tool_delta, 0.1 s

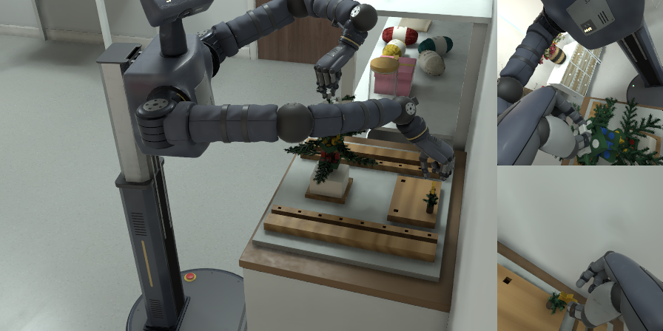R 454 935 1289, 1 100 0, 94 -1 -34, 13, tips 15 27 124, 15 67 125, 6 44 75, -10 40 66, -22 39 59. L 180 760 1461, 1 99 -13, 89 5 45, 2, tips 15 -33 124, 16 -56 126, 7 -45 63, -10 -43 56, -22 -42 51. Base. Camera 1100, -3 56 83, 100 5 0

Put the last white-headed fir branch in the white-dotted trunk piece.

R500500500t500500499i500500500m500500500r500500500l501500501 L501500505500500500498t501488496i502513495m500501500r500500500l501501500 B500500500
